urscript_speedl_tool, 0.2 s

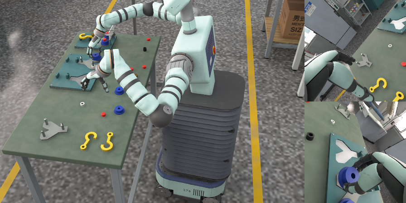R -354 1123 1684, 1 100 -1, -76 1 -64, 34, tips 13 14 104, 18 61 105, 3 61 105. L -261 935 1145, 0 100 0, 96 0 -26, 81, tips 13 10 103, 18 -89 104, 3 -89 105. Base. Camera 2022, -1 66 75, 100 2 0

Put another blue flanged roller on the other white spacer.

speedl(in_tool([-0.029, 0.074, 0.062, 0.00, -0.02, 0.19]), a=5) # right
rq_move(194) # right
set_thumb([0.000, 0.000, 0.000]) # right
set_index([0.000, 0.000, 0.000]) # right
set_middle([0.000, 0.000, 0.000]) # right
speedl(in_tool([-0.002, -0.001, 0.001, 0.00, 0.00, 0.00]), a=5) # left
rq_move(0) # left
set_thumb([0.000, 0.000, 0.000]) # left
set_index([0.000, 0.000, 0.000]) # left
set_middle([0.000, 0.000, 0.000]) # left
set_base([0.000, 0.000, 0.00])
